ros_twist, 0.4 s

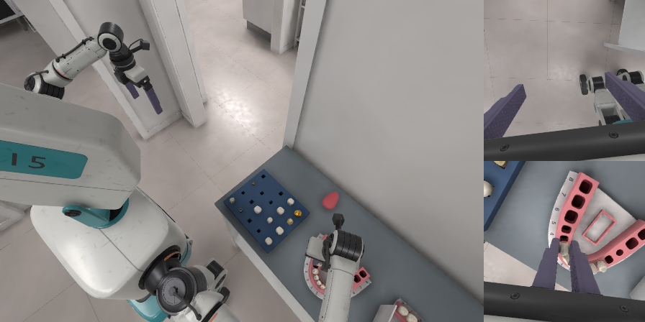R 345 -480 951, 0 0 -100, 29 -96 0, 17. L 400 330 1145, 0 0 -100, 0 -100 0, 128. Base. Camera 131 -388 1786, 37 35 -86, 62 -78 -5

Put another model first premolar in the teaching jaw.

right_twist: {linear: {x: -0.003, y: -0.001, z: -0.077}, angular: {x: 0.00, y: 0.00, z: 0.00}}
right_gripper: {position: 0.012}
left_twist: {linear: {x: 0.000, y: 0.000, z: 0.000}, angular: {x: 0.00, y: 0.00, z: 0.00}}
left_gripper: {position: 0.128}
cmd_vel: {linear: {x: 0.000, y: 0.000}, angular: {z: 0.000}}
